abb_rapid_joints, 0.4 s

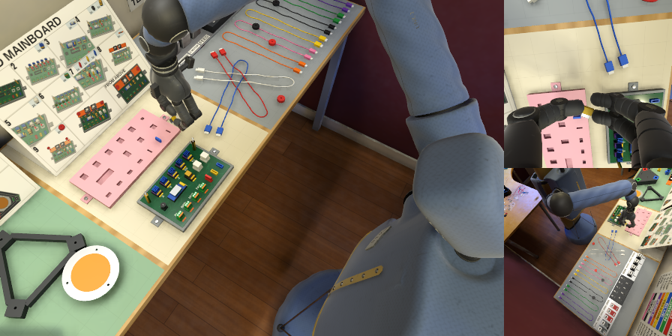R joints 131 23 -119 102 -71 34 -8, 742 -75 816, -2 0 -100, -99 12 2, 10, tips 0 -17 158, 15 13 158, -15 17 160. Torso joints 322. Base. Camera 235 357 1618, 27 -44 -85, -83 -56 3
MoveAbsJ [130.7,22.6,-119.5,102.2,-70.7,34.3,-7.6], vmax, fine, tool0;
g_MoveTo 9.9;
Set_thumb [0.0,-17.4,157.9];
Set_index [15.2,12.8,158.3];
Set_middle [-15.2,17.2,160.0];
Set_torso [321.7];
Set_base [0.0,0.0,0.0];

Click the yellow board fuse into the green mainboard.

MoveAbsJ [130.1,23.2,-118.3,101.7,-70.9,34.1,31.5], vmax, fine, tool0;
g_MoveTo 0.0;
Set_thumb [0.0,-13.8,155.9];
Set_index [15.2,12.5,158.1];
Set_middle [-15.2,12.9,158.6];
Set_base [0.0,-0.1,0.0];
